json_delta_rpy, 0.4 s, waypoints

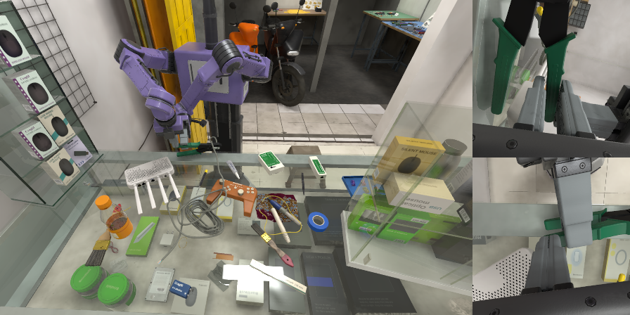R 511 -12 1085, -22 -8 -97, -40 92 2, 0. L 486 11 1064, 90 39 -20, 17 12 98, 18. Base. Camera 1098 388 1608, -72 -19 -67, -25 97 -1

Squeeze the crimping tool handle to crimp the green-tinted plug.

{"right": {"position": {"x": 5.3, "y": -0.7, "z": -1.8}, "rotation": {"roll": 0.0, "pitch": 0.6, "yaw": 0.2}, "grip": 0.05}, "left": {"position": {"x": 5.5, "y": 0.9, "z": -1.4}, "rotation": {"roll": -0.5, "pitch": 1.1, "yaw": 0.3}, "grip": 0.00}, "base": {"forward": 0.3, "left": 0.0, "turn_left": 0.0}}
